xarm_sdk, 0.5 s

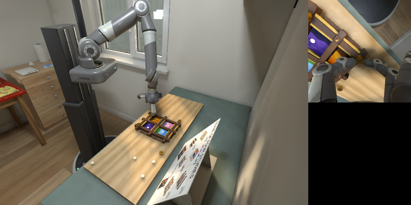R 445 19 60, 1 0 -100, -31 95 0, 17, tips 0 -21 158, 30 126 156, 0 19 160, -30 125 156. Base. Camera 622 -885 729, -15 83 -54, 98 19 1
arm.set_servo_cartesian([444.7, 19.3, 60.3, 179.9, 0.5, -161.9])
arm.set_gripper_position(95)
arm.move_thumb(0.0, -21.2, 158.2)
arm.move_index(30.3, 125.9, 155.8)
arm.move_middle(0.0, 19.2, 160.3)
arm.move_ring(-30.3, 125.3, 156.4)
base.move(0.0, 0.0, 0.0)

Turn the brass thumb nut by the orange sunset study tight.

arm.set_servo_cartesian([444.1, 18.5, 58.3, 179.9, 0.3, -162.2])
arm.set_gripper_position(113)
arm.move_thumb(0.0, -23.3, 158.2)
arm.move_index(30.3, 126.3, 155.7)
arm.move_middle(0.0, 21.2, 160.3)
arm.move_ring(-30.3, 126.3, 156.5)
